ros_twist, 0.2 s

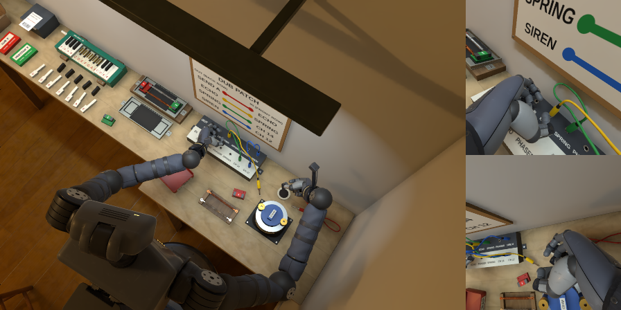R 563 -263 193, -18 78 -60, 71 -32 -63, 13, tips 18 27 107, 18 66 108, 7 43 74, -10 40 66, -21 39 60. L 653 67 83, 61 -53 -60, -62 -78 5, 13, tips 18 -27 106, 18 -67 108, 6 -43 73, -10 -40 63, -22 -39 58. Base. Camera 53 -301 1647, 32 17 -93, 51 -86 2

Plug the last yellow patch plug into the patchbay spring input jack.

right_twist: {linear: {x: 0.000, y: 0.000, z: 0.000}, angular: {x: 0.00, y: 0.00, z: 0.00}}
right_gripper: {position: 0.013}
right_thumb: {thumb_x: 0.000, thumb_y: 0.000, thumb_z: 0.000}
right_index: {index_x: 0.000, index_y: 0.000, index_z: 0.000}
right_middle: {middle_x: 0.000, middle_y: 0.000, middle_z: 0.000}
right_ring: {ring_x: 0.000, ring_y: 0.000, ring_z: 0.000}
right_little: {little_x: 0.000, little_y: 0.000, little_z: 0.000}
left_twist: {linear: {x: -0.027, y: 0.028, z: 0.029}, angular: {x: 0.00, y: 0.00, z: 0.00}}
left_gripper: {position: 0.013}
left_thumb: {thumb_x: 0.000, thumb_y: 0.000, thumb_z: 0.000}
left_index: {index_x: 0.000, index_y: 0.000, index_z: 0.000}
left_middle: {middle_x: 0.000, middle_y: 0.000, middle_z: 0.000}
left_ring: {ring_x: 0.000, ring_y: 0.000, ring_z: 0.000}
left_little: {little_x: 0.000, little_y: 0.000, little_z: 0.000}
cmd_vel: {linear: {x: 0.000, y: 0.000}, angular: {z: 0.00}}
